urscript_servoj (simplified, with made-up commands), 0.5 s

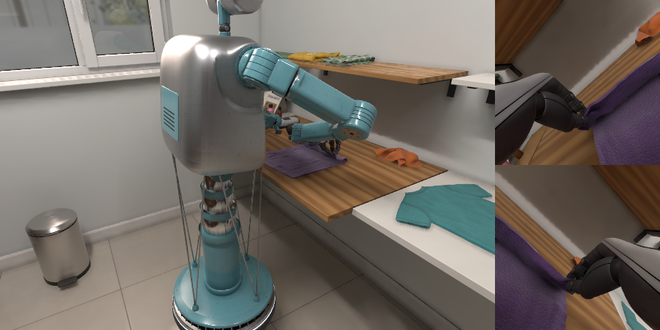R joints 66 34 -111 114 -19 -85 110, 481 -118 838, 50 0 -87, 87 0 50, 0, tips 15 36 125, 22 51 126, 4 52 127. L joints 66 33 -111 114 -19 -85 110, 481 112 837, 50 0 -86, -86 0 -50, 0, tips 15 -37 125, 22 -52 126, 3 -51 125. Torso joints 314. Base. Camera -417 -987 1328, 45 79 -41, 87 -50 -2
right: servoj([1.1520, 0.5973, -1.9314, 1.9981, -0.3332, -1.4835, 1.9166])
right: rq_move(254)
right: set_thumb([0.015, 0.036, 0.125])
right: set_index([0.022, 0.051, 0.126])
right: set_middle([0.004, 0.052, 0.127])
left: servoj([1.1511, 0.5822, -1.9336, 1.9885, -0.3356, -1.4831, 1.9189])
left: rq_move(255)
left: set_thumb([0.015, -0.037, 0.125])
left: set_index([0.022, -0.052, 0.126])
left: set_middle([0.003, -0.051, 0.125])
set_torso([0.314])
set_base([0.000, 0.000, 0.0000])

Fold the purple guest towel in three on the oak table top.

right: servoj([1.1826, 0.6245, -1.9067, 2.0742, -0.2998, -1.5140, 1.8736])
right: rq_move(255)
right: set_thumb([0.020, 0.076, 0.103])
right: set_index([0.018, 0.023, 0.111])
right: set_middle([0.005, 0.037, 0.117])
left: servoj([1.1979, 0.5997, -1.9319, 2.0699, -0.2956, -1.5287, 1.8918])
left: set_thumb([0.020, -0.079, 0.103])
left: set_index([0.018, -0.023, 0.111])
left: set_middle([0.005, -0.038, 0.118])
set_torso([0.313])
